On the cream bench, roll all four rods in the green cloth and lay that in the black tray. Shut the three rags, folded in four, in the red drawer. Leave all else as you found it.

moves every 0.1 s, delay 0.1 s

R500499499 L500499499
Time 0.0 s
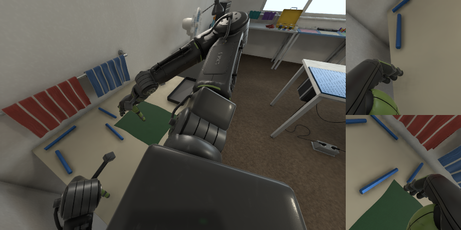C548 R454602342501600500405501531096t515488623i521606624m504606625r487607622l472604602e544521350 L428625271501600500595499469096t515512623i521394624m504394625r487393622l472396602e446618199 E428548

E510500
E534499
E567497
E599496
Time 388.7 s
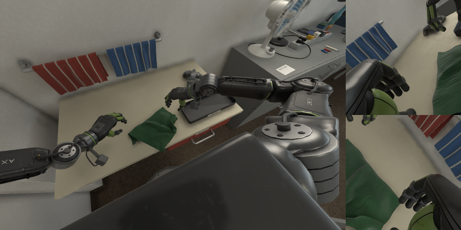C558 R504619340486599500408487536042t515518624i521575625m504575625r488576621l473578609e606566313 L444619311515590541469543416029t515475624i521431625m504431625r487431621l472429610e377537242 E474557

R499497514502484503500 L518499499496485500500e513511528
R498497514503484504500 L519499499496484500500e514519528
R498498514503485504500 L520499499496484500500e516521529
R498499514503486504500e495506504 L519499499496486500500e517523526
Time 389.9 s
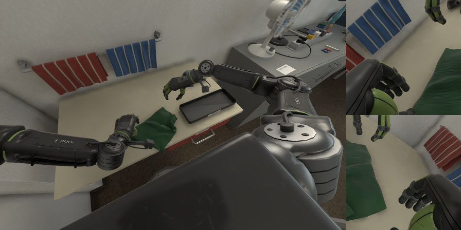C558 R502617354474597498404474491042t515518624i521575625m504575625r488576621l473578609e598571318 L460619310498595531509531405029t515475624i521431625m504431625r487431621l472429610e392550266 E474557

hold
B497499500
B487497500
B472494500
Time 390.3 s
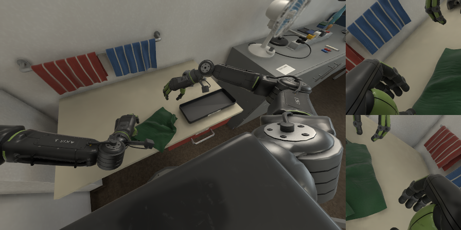C558 R502618353474597498404474491042t515518624i521575625m504575625r488576621l473578609e599570317 L460619310498595531509531405029t515475624i521431625m504431625r487431621l472429610e392550266 E474557

B459491499
B453489499
B456490499
B468493500
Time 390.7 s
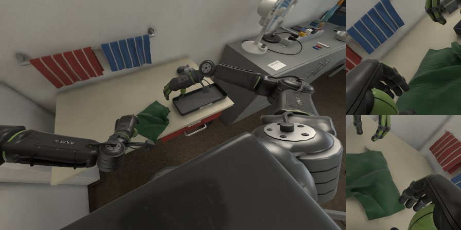C558 R502617353474597498404474491042t515518624i521575625m504575625r488576621l473578609e597570320 L460618309498595531508531405029t515475624i521431625m504431625r487431621l472429610e390550269 E474557

B484496500
hold
hold
L499500501500500500500
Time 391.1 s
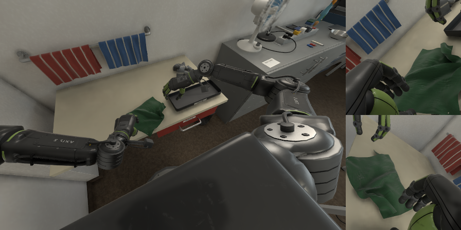C558 R501617354474597498404474491042t515518624i521575625m504575625r488576621l473578609e597571319 L459619311498595531509531405029t515475624i521431625m504431625r487431621l472429610e391550266 E474557

hold
hold
hold
hold
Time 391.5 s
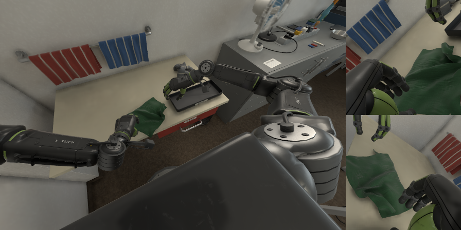C558 R502617353474597498404474491042t515518624i521575625m504575625r488576621l473578609e598570318 L460618310497595531509531405029t515475624i521431625m504431625r487431621l472429610e392550267 E474557

hold
hold
R498499500500499500500t500502500i500498500m500498500r500498500l500499500 L502499497500499500500
R496499501500497501500t500505500i500495500m500495500r500495500l500496500 L506499495501497500500
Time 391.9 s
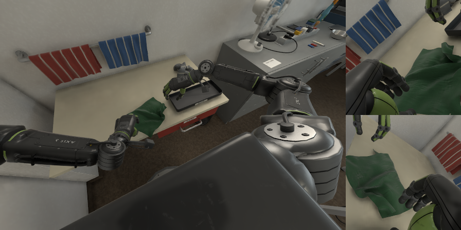C558 R502618354474597498404474491042t515518624i521575625m504575625r488576621l473578609e598571318 L460619310497595531509531405029t515475624i521431625m504431625r487431621l472429610e392550266 E474557

R494500502500496502500 L510500493502495500500
R492502503500495503500t500504500i500495500m500495500r500495500l500496500 L512501492502494500500
R490504503499494503500t500504500i500495500m500496500r500496500l500496500 L514504491503492501500
R489506503499494504500r500496500l500496500 L516506491504491501500
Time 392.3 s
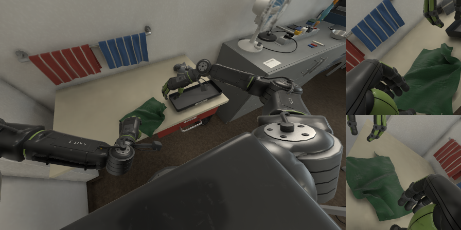C558 R499618355471596496406471485031t515523624i521570625m504569625r488570621l473573609e595573319 L464619308495594533516534407029t515475624i521431625m504431625r487431621l472429610e397555271 E474557

R489508502499494504500i500498500m500499500 L516508491505491502500
R490509500499494504500t500510498i500495499m500497499 L514510492505491502500e527538507
R492507499500496504500t500502500i500498500m500499500 L510511494506493501500e519537499
R494506499500497503500t500507498i500496499m500498499 L510511496506497500500e510543487
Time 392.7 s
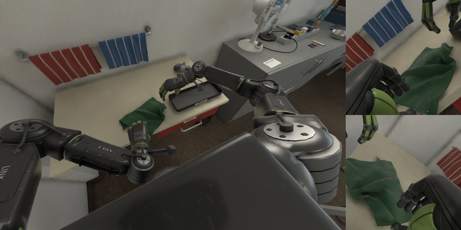C558 R494622356466593491409464477021t515529624i521565625m504566625r488567621l473570609e589578321 L470623304488591539528540413029t515475624i521431625m504431625r487431621l472429610e409569276 E474557

R494506499500498503500t500496501i500503501m500501501 L508511497505498501500e502562465
R494508498499497503500 L501514497506497503500e501560459
R495510498499497503500 L498517498508497504500e504538471
R494512497499498503500i500501500 L499519502509499503500e504523481
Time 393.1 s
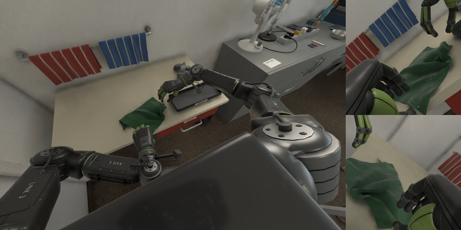C558 R491626356462592488412460473024t515528624i521566626m504567625r488567621l473570609e585582322 L473629304483587546530549418029t515475624i521431625m504431625r487431621l472429610e411592265 E474557

R494512498 L499519504508500503500e502518482
R495511497 L498517503505500502500e500516482
R496509497 L498514502e499513483
R496507497 L498511501e499510486
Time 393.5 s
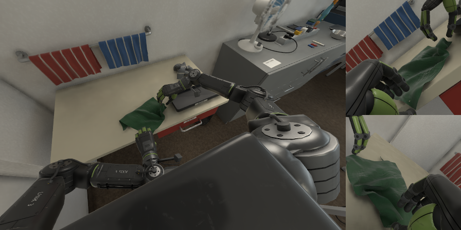C558 R489631355460591487414458473025t515527624i521567626m504567626r488567621l473570609e582585321 L472637306480582554529557423029t515475624i521431625m504431625r487431621l472429610e413601257 E474557

R497504498 L499508500e499508489
R498502498 Le500505494
L499500499
hold
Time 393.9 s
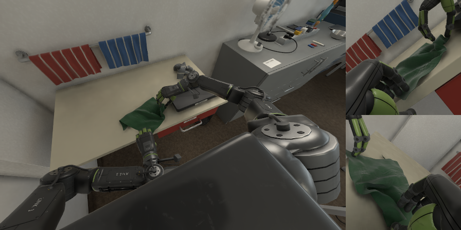C558 R488633355460591487413458473025t515527624i521567626m504567626r488567621l473570609e581587321 L472640306480582554529557423029t515475624i521431625m504431625r487431621l472429610e413605252 E474557

hold
L500500499
hold
Lm500500501
R500498498
hold
Lm499501500
hold
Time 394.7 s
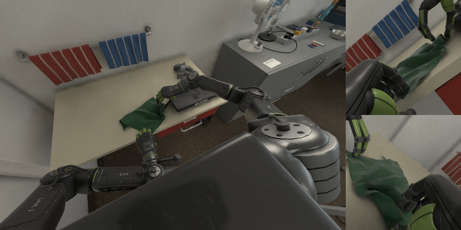C558 R488633354460591487413458473025t515527624i521567626m504567626r488567621l473570609e581587321 L472640307480582554529557423030t515475624i521431625m504431626r487431621l472429610e413605252 E474557

hold
R500499499t500505500i500494500m500494500r500496500l499495500 L499498499498500499500t500495500i500505500m500506500r500505500l500505500
R501499498 L499497500496500499500e498502495
Rt500505500i500494500m500494500r500496500l500495500 L498497501494500498500i500505500r500505500l500505500e497503493
Rt500504500i500494500m500494500r500496500l500494500 L498497501492500497500t500496500i500505500m501507499r500505500l500506500
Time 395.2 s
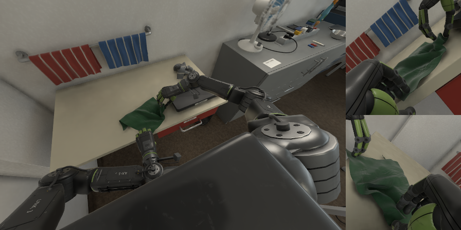C558 R488633354460591487413458473016t515531624i521562626m504562626r488564621l472566609e582587321 L472639307481584550529554421022t515471624i521435625m503433626r487435621l472433610e412605251 E474557

Rt500504500i500494500m500494500r500496500l500494500 L498496502491500496500t500497500i500505500r500505500l500506500
Rt500504500i500494500m500494500r500496500l500494500 L498496503489500495500t500497500i500505500m500507499r500505500l500506500
Rt500504500i500494500m500494500r500496500l500494500 L498496503487500495500t500496500i500506500m500501499r500505500l500506500
Rt500505500i500494500m500494500r500496500l500494500 L498496504486500495500t500496500i500506500r500505500l500506500
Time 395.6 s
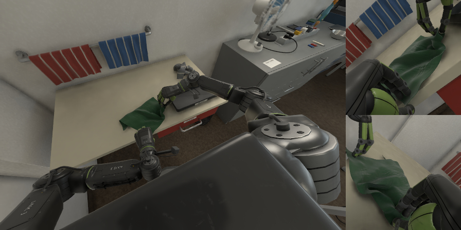C558 R489633354460591487413458473005t515535624i521555626m504555626r488559621l472559609e582587321 L472638308486592537532540414014t515468624i521440626m504438626r487440622l472440610e411604251 E474557

Rt500505500i500493499m500494499r500496500l500494500 L498496504484500494500t500496500i500506500r500505500l501506500
Rt500505500i500493498m500494499r500495500l500494500 L498497504483500493500t500496500i500507499r500505500l501506499
Rt500507499i500494498r500495500l500494500 L498498503486500494500t500496500i500508499r500505500l501506499
Rt500508497i499494498m500497498r500492500 L499499502490500496500t500496500r500505500l500505500
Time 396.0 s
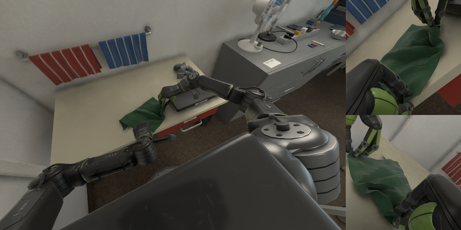C558 R489633354460591487413458473000t515536626i522551626m504551626r488554622l472552610e582587321 L471636309495599515535516408007t515463624i521446626m504437625r487446622l473447609e410602253 E474557

Rt501517494i498490496m500494497 L500500500494500498500t500496500i500507498r500505500
Rt502525490i498485494m501492496 L500500499497500499500t500495500r500504500
Rt503527490m501492496 Lt500494500i499502499
Ri498485494 Lt500493499
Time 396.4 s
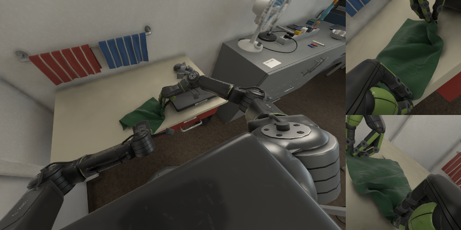C558 R489633354460591487413458473000t515537625i522550626m504550626r488547622l472549610e582587321 L471636309498600507535507407002t515461625i522449626m504437625r487452622l472451610e410601254 E474557

Lt500493499
Lt501493498i499504499m500501500r500496500l500496500
Lt502485494i499509497m500503499
Lt503478490i499514495m500505498r500497500
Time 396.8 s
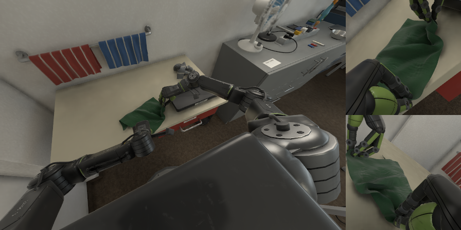C558 R489633354460591487413458473000t513537625i519550625m504551627r488547621l472549610e582587321 L471636309498600507535507407001t514458625i521448626m504438625r487451622l472450609e410601254 E474557

Rm501491496 Lt504477490i499514494m500505498
Lr500501500
hold
Rm500491495
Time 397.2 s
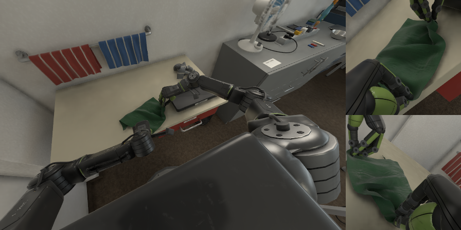C558 R489633354460591487413458473000t513538625i519550625m505551627r488547621l472549610e582587321 L471636309498600507535507407000t512452623i522450626m504441624r487450622l472447610e410601254 E474557

hold
R500498499 L499498500500501500500
R500496499t504526490 L498495501499501500500
R499492499501500498500 L497490502498501499500t506485493
R499489500501500497500 L496485502497502499500
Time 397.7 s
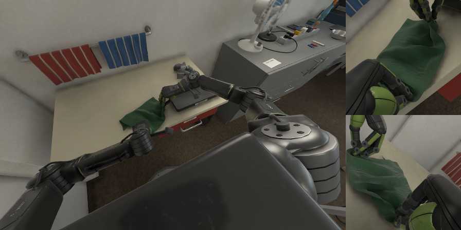C558 R489632354460591487413458473000t513538625i519550625m505551627r488547621l472549610e582586321 L471635310498600505534505406000t511449622i522451625m504440624r487450622l472447610e409601254 E474557

R499487500501500497500 L494482503496504499500e492488507
R498486499501500497500 L491480505495505498500e489484507
R498484500501500498500 L489480506495507498500
R498484500501500498500 L487481506495509499500
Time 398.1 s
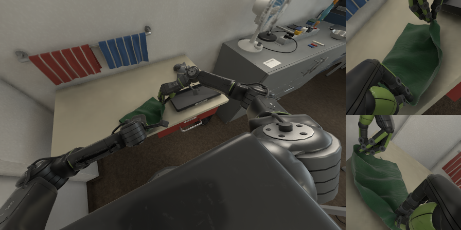C558 R488627354464593489411463472000t513538625i519550625m505551627r488547621l472549610e583583322 L468628312500600498528498404000t511448621i522452625m504440624r487450622l472447610e406596257 E474557

R497485499501500498500 L486483506496509499500
R497487499 L487485505497509499500
R498489499500500499500 L488490503498508500500
R498491499500500499500 L490494502499506500500
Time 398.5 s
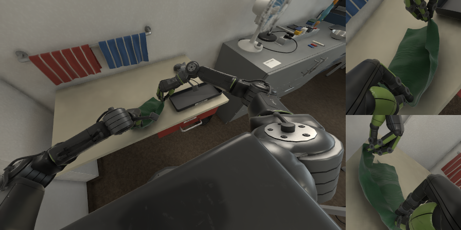C558 R488622355466594490411465472000t513538625i519550625m505551627r488547621l472549610e583580324 L462621314501600492514492401000t511448621i522452625m504440624r487450622l472447610e400590257 E474557

L494497501499504499500
R499497498 L497498500
hold
hold
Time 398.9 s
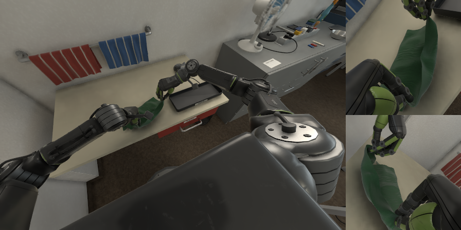C558 R487620355467594490410465472000t513538625i519550625m505551627r488547621l472549610e583580324 L460620315501600491509491401000t511448621i522452625m504440624r487450622l472447610e397588255 E474557

hold
hold
hold
L499500498
hold
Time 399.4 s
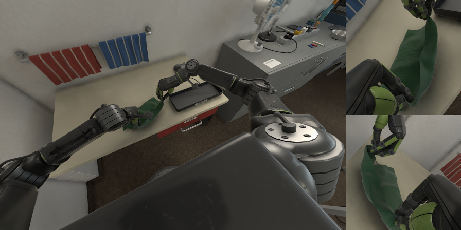C558 R487620355467594490410465472000t513538625i519550625m505551627r488547621l472549610e583580324 L460620315501600491509491401000t511448621i522452625m504440624r487450622l472447610e397588255 E474557

hold
hold
L500499499
hold
R499498499 L499498499500501501500
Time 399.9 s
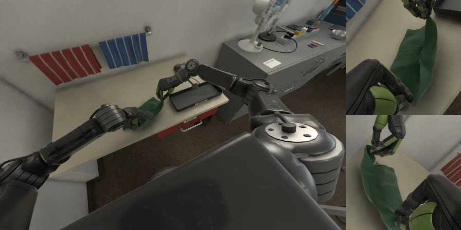C558 R487620355467594490410465472000t513538625i519550625m505551627r488547621l472549610e583580324 L460620315501600491509491401000t511448621i522452625m504440624r487450622l472447610e397588255 E474557

R497497500500500499500 L497495500501503501500
R496494501500500498500 L494492500501506500500
R494492502500499497500 L491489501501509500500
R492491502499499496500 L488487502502512500500
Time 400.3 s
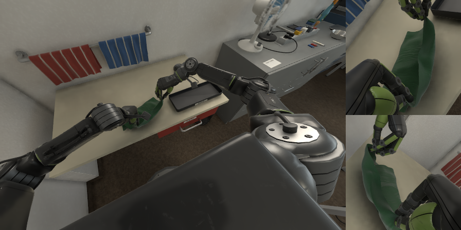C558 R486619355469594489410467472000t513538625i519550625m505551627r488547621l472549610e581579325 L458618315500600492503492400000t511447621i522453624m504440624r487450622l472447610e396586254 E474557

R491489503498499496500 L486485504503514500500
R491489504498499496500 L485485505503515500500
R490489505498499496500 L483485506503515499500
R490490505498499496500 L482486507503515499500t506489495
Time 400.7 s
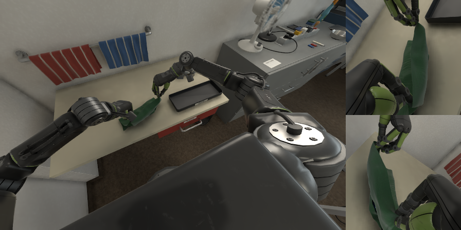C558 R483615357475596486409472471000t513538625i519550625m505551627r488547621l472549610e576577329 L452613318498600496482496402000t511447621i521453624m504439624r487450622l472447610e390581250 E474557

R490490505498499496500 L481487507504515499500
R490490506497499496500 L481488508505514498500
R490490506497499497500e482491508 L480488509505514498500
R491491507497500497500 L479489510505514498500
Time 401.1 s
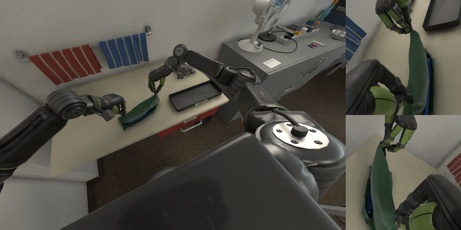C558 R478611360481596481408476471000t513538625i519551626m505551627r488547621l472549610e568574332 L444607322501600502460502408000t511446620i521454624m504439624r487450622l472447610e384576244 E474557

R491491507497500497500 L478490511506514497500
R492492507497499497500 L478492511506513496500
R493493507498499497500 L479493511505511496500
R494494506498499498500 L483495509504508497500
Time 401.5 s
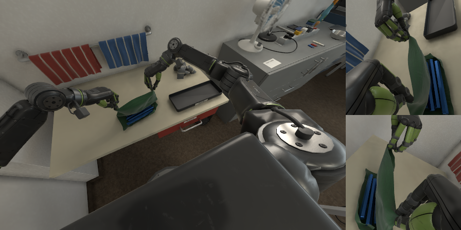C558 R474607363485596476407478471000t513538625i519551626m505551627r488547621l472549610e560571335 L436603328507599510443512419000t511446620i521453624m504439624r487450622l472447610e381574240 E474557

R497496504 L488496506504506498500
R500498502499500499500 L493498502502504499500
R501498501 Le499497500
hold
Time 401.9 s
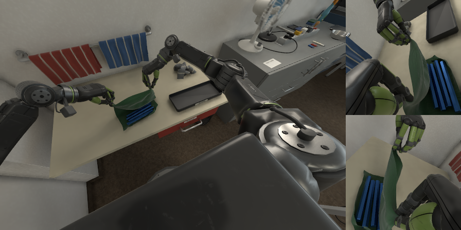C558 R473606364487596474407479471000t513538625i518551626m505552627r488547621l472549610e555569336 L431602331511598514438518424000t511446620i522452625m504439624r487450622l472447610e381574239 E474557

L499500498
hold
hold
hold
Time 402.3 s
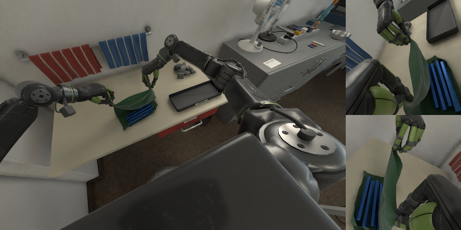C558 R473606364487596474407479471000t513538625i518551626m505552627r488547621l472549610e555569336 L431602331511598514438518424000t511446620i522452625m504439624r487450622l472447610e380573239 E474557

hold
R502501501 L499501499499499501500
R502502502501501501500 L499502500498496502500
R502503502502501501500 L498504502496493503500
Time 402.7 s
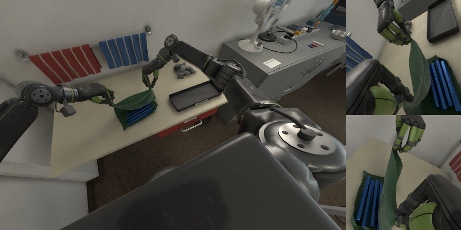C558 R472606365487596474407479471000t513538625i518551626m505552627r488547621l472549610e555569336 L431602331511598514439518423000t511446620i522452625m504439624r487450622l472447610e380573239 E474557

R502503503502501502500 L498504503495491503500
R502505504502501502500 L497505505495488503500
R502506505502501502500 L496506506495487503500
R501506504503500502500 L496506505494486503500
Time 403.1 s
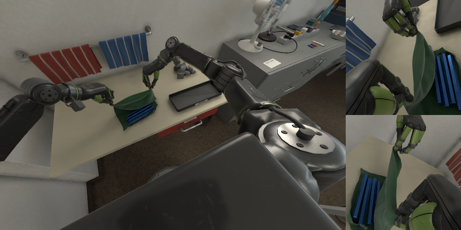C558 R472608366484596476407477471000t513538625i518551626m505552627r488547621l472549610e555570336 L429604334505599509450510414000t511446620i522452625m504439624r487450622l472447610e381572241 E474557

R500506504503500502500 L496506505494486503500
R501507504502501502500 L496507505494486503500
R501507503502501503500 L496507505495485503500
R501507503502501503500 L496507505495485502500
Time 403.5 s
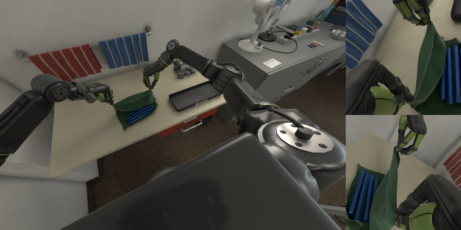C558 R471611368480596479408475471000t513538625i518551626m505551627r488547621l472549610e555572335 L428607336501600501469501405000t511446620i522452625m504439624r487450622l472447610e383572246 E474557

R501507503502501502500 L496508504495485502500
R501507503502501502500 L496508504495485502500
R501507503502501502500 L496508504495485501500
R500507503502501502500 L496508504495485500500
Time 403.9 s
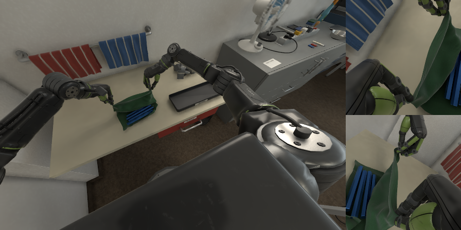C558 R471614369477595482408472472000t513538625i518551626m505551627r488547621l472549610e555574335 L426610339499600494490494401000t511446620i522452625m504439624r487450622l472447610e386572250 E474557

R500507502502501502500 L497508504496486500500
R501506501502500502500 L497508503496487501500
R501505501 L498507502496489501500
R500503501501501501500 L498504501498492500500
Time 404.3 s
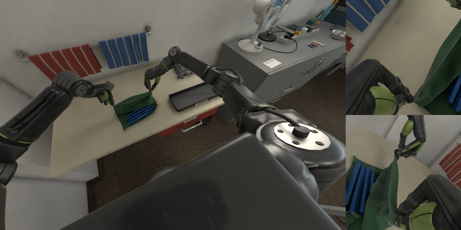C558 R471617371474595484409470471000t513538625i518551626m505551627r488547621l472549610e555576334 L424614340501599487510487401000t511446620i522453624m504439624r487450622l472447610e389573255 E474557

R500502500 L498502500499494500500
L499501499
hold
L500499499
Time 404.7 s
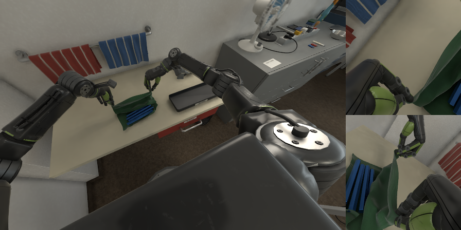C558 R470619371473595484409469472000t513538625i518551626m505551627r488547621l472549610e555577333 L424616341502599486518486403000t511446620i522453624m504439624r487450622l472447610e390574256 E474557

hold
hold
B507500500
B519500500
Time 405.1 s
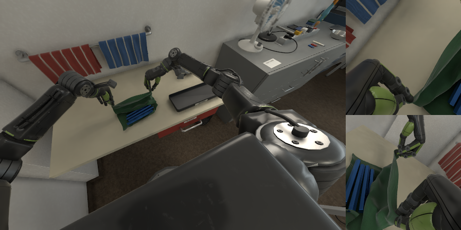C558 R470619371473595485409470472000t513538625i518551626m505551627r488547621l472549610e555577333 L424616341502599486517486403000t511446620i522453624m504439624r487450622l472447610e390574256 E474557

B532501500
B540501500
B543501500
B539501500
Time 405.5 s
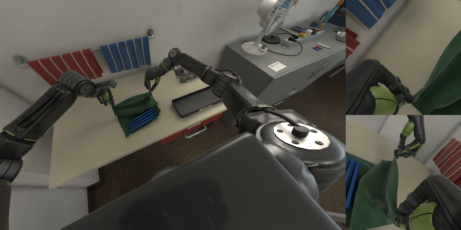C558 R470619371473595485409470472000t513538625i518551626m505551627r488547621l472549610e555577332 L424616341502599486517486403000t511446620i522453624m504439624r487450622l472447610e391574255 E474557

L501497496500500500500 B530501500
B518501500
hold
hold
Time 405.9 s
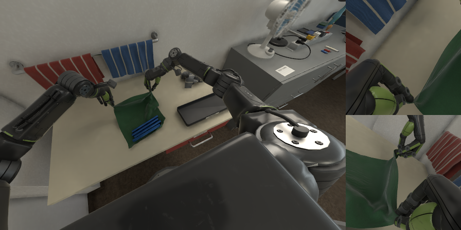C558 R471619370473595484409470472000t513538625i518551626m505551627r488547621l472549610e556577331 L425616340502599485517485403000t511446620i521453624m504439624r487450622l472447610e391574254 E474557

hold
hold
R499501503500500500500
hold
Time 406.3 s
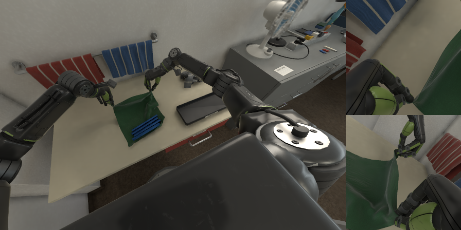C558 R470618371473595485409469472000t513538625i518551626m505551627r488547621l472549610e555577334 L424615341502599486517486403000t511446620i521453624m504439624r487450622l472447610e390574257 E474557

hold
hold
hold
hold
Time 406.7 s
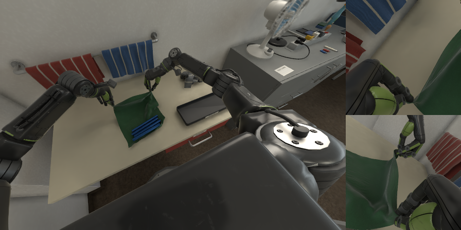C558 R470618371473595485409469472000t513538625i518551626m505551627r488547621l472549610e555577333 L424616341502599486517486403000t511446620i521453624m504439624r487450622l472447610e390574256 E474557

R500500501501501500500 L499501501
R499501503502501500500 L498503502
R499503505503501501500 L496505503
R498504507504502502500 L495508504
